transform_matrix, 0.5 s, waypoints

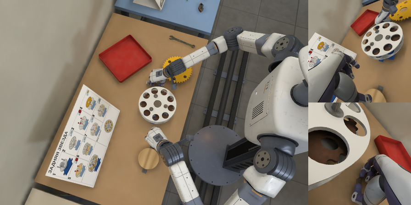R 566 -152 -3, 0 0 -100, 96 29 0, 9, tips 18 30 106, 18 64 108, 7 44 70, -10 41 62, -22 40 55. L 459 195 197, 0 0 -100, -76 65 0, 48, tips 15 -4 124, 15 -90 126, 6 -44 74, -10 -40 66, -21 -39 60. Base. Camera 446 436 1321, 7 -34 -94, -95 -30 4
right matrix: -0.287 0.958 -0.004 0.566 0.958 0.287 0.000 -0.152 0.001 -0.004 -1.000 -0.003; gripper: 0.009; thumb: 0.018 0.030 0.106; index: 0.018 0.064 0.108; middle: 0.007 0.044 0.070; ring: -0.010 0.041 0.062; little: -0.022 0.040 0.055
left matrix: -0.654 -0.757 0.000 0.459 -0.757 0.654 -0.004 0.195 0.004 -0.003 -1.000 0.197; gripper: 0.048; thumb: 0.015 -0.004 0.124; index: 0.015 -0.090 0.126; middle: 0.006 -0.044 0.074; ring: -0.010 -0.040 0.066; little: -0.021 -0.039 0.060
base: 0.000 0.000 0.000

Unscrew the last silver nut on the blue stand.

right matrix: -0.287 0.958 -0.004 0.566 0.958 0.287 0.000 -0.152 0.001 -0.004 -1.000 0.008; index: 0.017 0.063 0.108; middle: 0.006 0.044 0.074; ring: -0.010 0.041 0.065; little: -0.022 0.040 0.059
left matrix: -0.654 -0.757 0.000 0.459 -0.757 0.654 -0.004 0.195 0.003 -0.003 -1.000 0.198; gripper: 0.049; thumb: 0.015 -0.003 0.125; little: -0.021 -0.039 0.059
